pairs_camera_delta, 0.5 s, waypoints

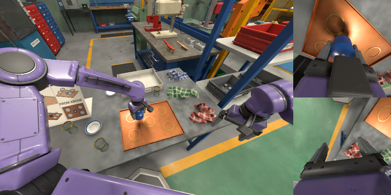R 346 139 420, 0 67 74, -80 -44 40, 94. L -49 103 608, -1 67 74, 77 -47 43, 66. Base. Head 10 48. Camera 1396, 0 -67 -74

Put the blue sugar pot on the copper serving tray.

R: position x=+0 y=+0 z=+0 rotation rx=+0.0 ry=+0.0 rz=+0.0 | L: position x=+68 y=+25 z=+5 rotation rx=-0.1 ry=+4.6 rz=+4.3 grip=-5 | base forward=+0 left=+0 turn_left=+0.0
